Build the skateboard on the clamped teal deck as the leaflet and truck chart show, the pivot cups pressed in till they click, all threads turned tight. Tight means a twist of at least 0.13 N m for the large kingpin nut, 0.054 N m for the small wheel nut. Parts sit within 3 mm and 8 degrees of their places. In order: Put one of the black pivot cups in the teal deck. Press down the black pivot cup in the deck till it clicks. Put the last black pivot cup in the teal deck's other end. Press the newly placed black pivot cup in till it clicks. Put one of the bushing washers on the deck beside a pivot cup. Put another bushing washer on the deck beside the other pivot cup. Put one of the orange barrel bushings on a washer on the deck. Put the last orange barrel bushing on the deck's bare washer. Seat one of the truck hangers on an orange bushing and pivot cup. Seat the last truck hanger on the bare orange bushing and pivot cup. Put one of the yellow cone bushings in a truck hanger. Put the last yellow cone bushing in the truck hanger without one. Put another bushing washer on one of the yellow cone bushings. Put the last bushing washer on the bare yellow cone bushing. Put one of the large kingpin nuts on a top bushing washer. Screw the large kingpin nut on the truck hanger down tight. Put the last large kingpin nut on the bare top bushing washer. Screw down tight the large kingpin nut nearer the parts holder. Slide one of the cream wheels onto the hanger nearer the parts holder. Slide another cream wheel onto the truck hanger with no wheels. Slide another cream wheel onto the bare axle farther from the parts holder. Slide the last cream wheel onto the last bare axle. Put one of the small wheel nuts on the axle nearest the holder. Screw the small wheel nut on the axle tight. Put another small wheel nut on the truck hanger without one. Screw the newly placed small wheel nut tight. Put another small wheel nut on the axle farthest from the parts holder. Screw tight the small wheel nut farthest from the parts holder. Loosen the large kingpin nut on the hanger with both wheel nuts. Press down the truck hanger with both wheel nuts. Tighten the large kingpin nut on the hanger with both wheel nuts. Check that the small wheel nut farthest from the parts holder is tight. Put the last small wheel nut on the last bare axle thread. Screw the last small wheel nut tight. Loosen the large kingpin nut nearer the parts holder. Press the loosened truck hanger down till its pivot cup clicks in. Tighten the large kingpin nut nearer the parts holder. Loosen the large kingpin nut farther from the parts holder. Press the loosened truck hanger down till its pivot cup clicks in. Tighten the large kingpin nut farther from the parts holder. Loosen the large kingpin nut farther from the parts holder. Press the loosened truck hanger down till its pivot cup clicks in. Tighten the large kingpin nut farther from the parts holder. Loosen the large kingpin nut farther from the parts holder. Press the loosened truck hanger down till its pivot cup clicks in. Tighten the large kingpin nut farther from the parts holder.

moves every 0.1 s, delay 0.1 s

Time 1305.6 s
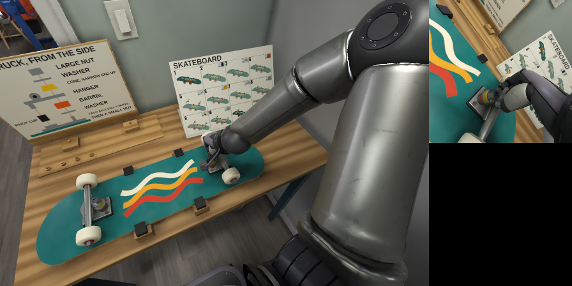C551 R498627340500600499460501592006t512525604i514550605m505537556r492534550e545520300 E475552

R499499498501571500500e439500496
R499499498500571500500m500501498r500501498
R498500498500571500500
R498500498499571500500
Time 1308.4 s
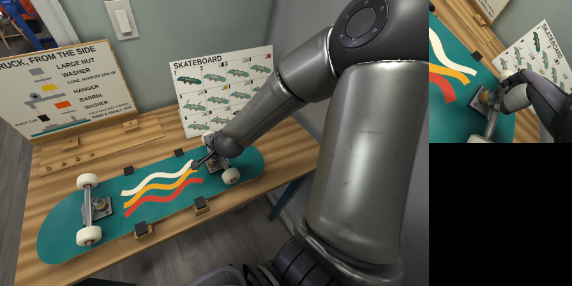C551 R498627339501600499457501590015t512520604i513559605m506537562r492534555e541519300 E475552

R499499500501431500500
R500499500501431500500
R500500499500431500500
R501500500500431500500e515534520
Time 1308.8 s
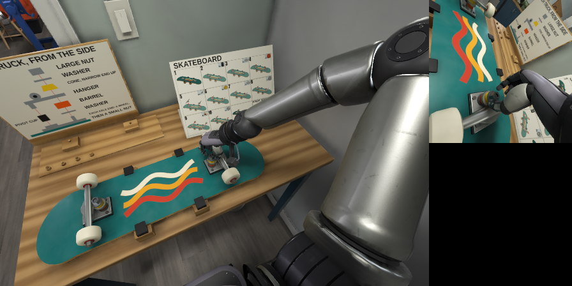C551 R498627339500600501405500532015t512520604i513559605m506537562r492534555e559527303 E475552

R501500500500431500500
R501499499500431500500
R500499499499431500500
R500499498499431500500
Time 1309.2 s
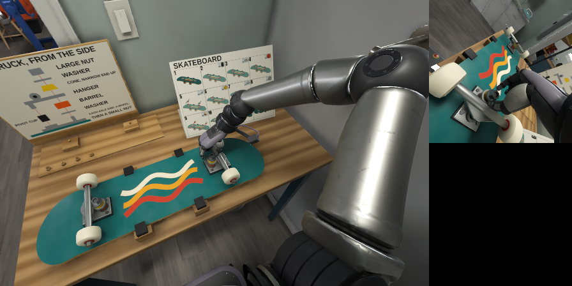C551 R498627339500600501411501455015t512520604i513559605m506537562r492534555e561538310 E475552

R499499498499435500500
R499499498499453500500
hold
hold
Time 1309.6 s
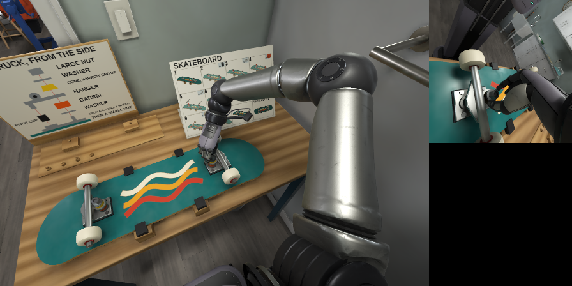C551 R499627339499600500459500409015t512520604i513559605m506537562r492534555e550544316 E475552

hold
hold
hold
R499500499t500504500i500495500
R499500499500501500500
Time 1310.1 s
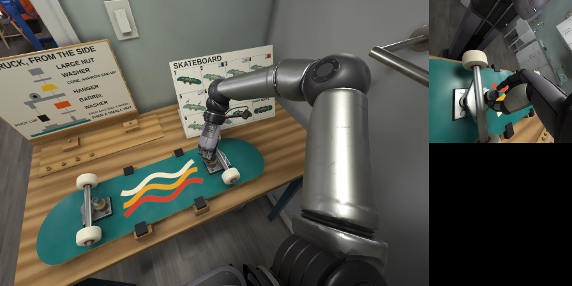C551 R498627339500600500462500407015t512520604i513559605m506537562r492534555e548545317 E475552

R500500499500502500500i500494500
Rt500504500i500494500
R500500499500503500500i500494500
R499500499500505500500t500503500i501494500
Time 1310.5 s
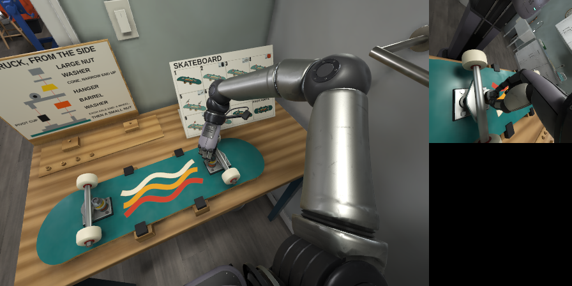C551 R499627339500600500461500408008t512524604i513553606m506537562r492534555e549545317 E475552

R499500499500516500500t501504499i501493498
R499500499501529500500t502516495i503483493m500500498r500500498
R500500499501541500500t503526489i505474486m500500497e525489487
R500499499500548500500t504529486i506472484r500500497
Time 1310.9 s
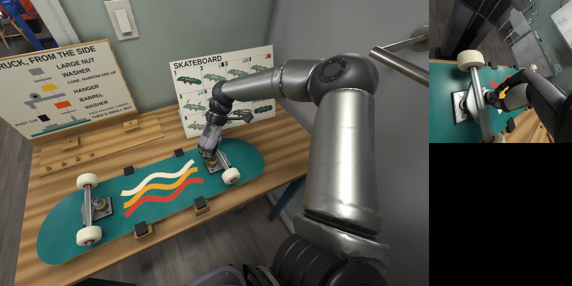C551 R498628339500600500447500415006t512525604i513550606m506537562r492534555e552544316 E475552

R500499500500551500500t505530486i506471484m500500497
R500499500500552500500m500500497r500500498
R500499500500552500500r500500498
R500499499500552500500m500500497r500500498
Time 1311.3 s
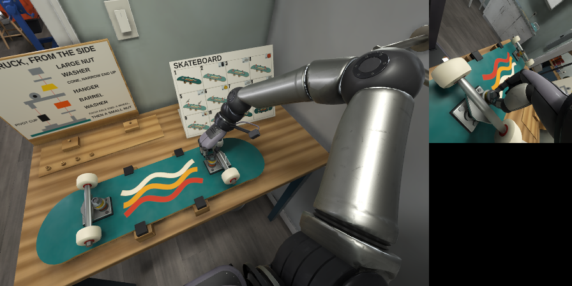C551 R498627339500600501410500456004t511526604i514549605m506537558r492534552e560539311 E475552

R500499499500551500500
R500499499500551500500m500500498r500500498
R500499499500551500500t508529487m500500498r500500498
R500499499500552500500
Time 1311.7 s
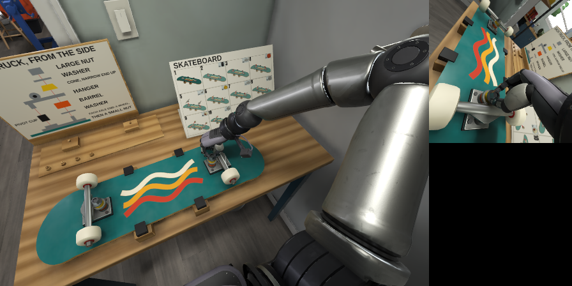C551 R498627339500600500401500514004t510526604i514549605m506537555r492534550e563532305 E475552

R500499499500552500500
R500499499501552499500t508529486i505472485m500501499r500501499e464477494
R500499498501551499500
R500500498500551499500
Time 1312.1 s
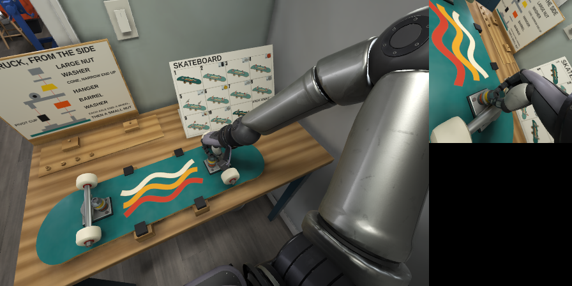C551 R498627339499600500426500568005t510526604i514549605m506537554r492534548e554524301 E475552

R500500498500551499500
R500499498500551499500t508529487r500501499
R499499498500551499500
R499500498500551500500
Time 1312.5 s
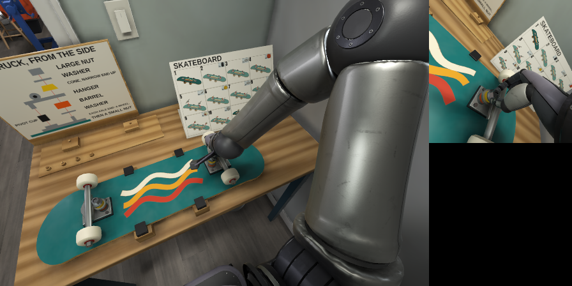C551 R499628340500600500476500597005t511527604i514550605m506538553r492535548e538519300 E475552

R499500498500551500500e454501493
R499500498500549500500
R499500498500535499500
R498499498499519500500
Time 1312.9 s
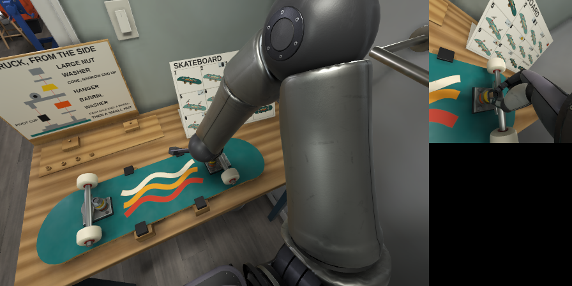C551 R499628340500600500534500594005t512526604i514549605m506538553r492536547e522518297 E475552

Rt508529486i505472485r500501500
hold
R499500498500500500500
hold
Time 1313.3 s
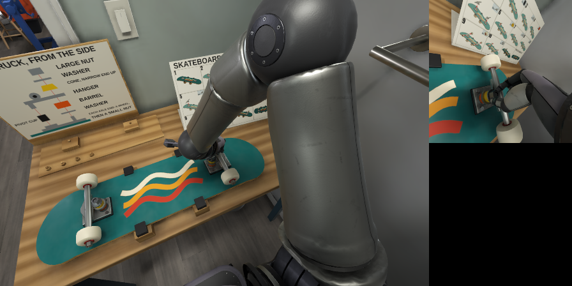C551 R499627339500600499550500587005t512527604i514550605m506538553r492536547e520519297 E475552

hold
hold
R499500499500512500500
R498499499500524500500
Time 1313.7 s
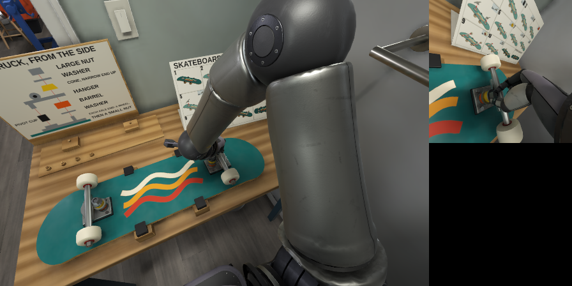C551 R499628339500600500550500587005t512527604i514550605m506538553r492536547e519519297 E475552

R498499499500533500500
R498500498499534500500
R499500498499525500500
R499500498499514500500t510529486
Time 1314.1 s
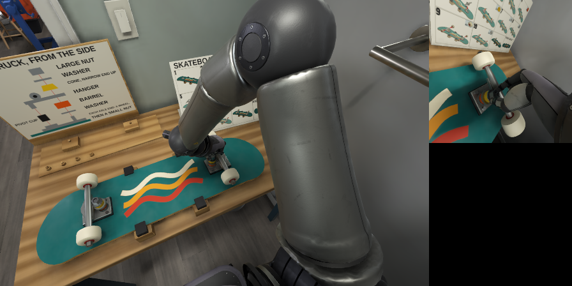C551 R499627339500600500574500568005t511527604i514550605m506538553r492536547e517522299 E475552

hold
hold
hold
hold
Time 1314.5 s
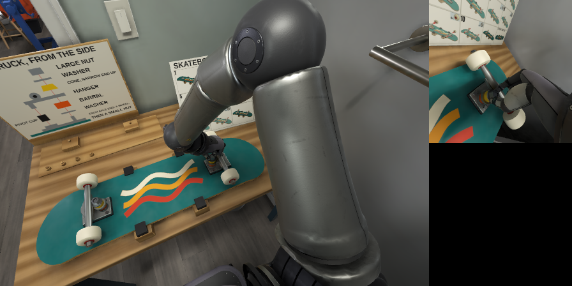C551 R499627339501600500582500558005t512527604i514550605m506538553r492536547e516523301 E475552

R498500499500495500500t505516495i502485494
R498500499500490500500t499500500i500499500
R499500499500487501500t500498500i500501500
R499499499500485501500t500497500i500502500
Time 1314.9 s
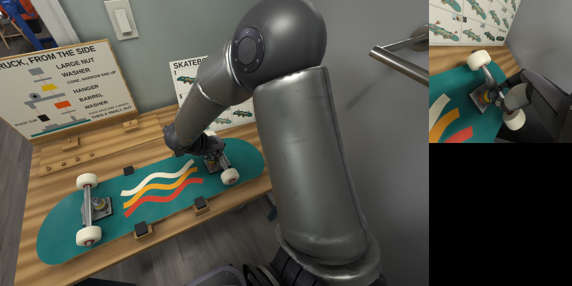C551 R499628339501600500579500561006t512526604i513551606m506538553r492536547e516523300 E475552

R499499499500486500500t501496500i500503500
R499498499500487500500t501493500i500507499m500500502r500499502
R499498499500491500500t501495500i500508499m500499505r500499504
Ri499505499m500500505r500499504
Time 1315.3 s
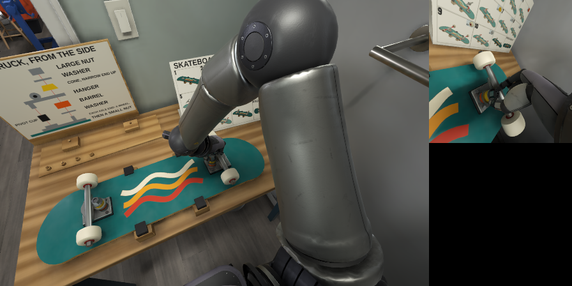C551 R499628339500600500568500573012t512522604i513555606m506538553r492536547e518521299 E475552

Rm500500505r500499505
Rm500500504r500499504
Rm500499504r500499504
Rm499500502
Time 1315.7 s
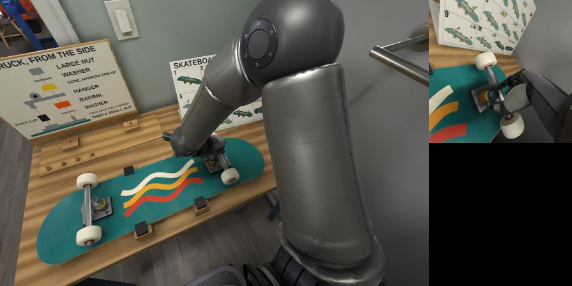C551 R499627339500600499565500576018t513519604i512560605m506538559r492535553e519521299 E475552

Rm499500501
Rm500500501
R500499500
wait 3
R500488499t500494500i500505500
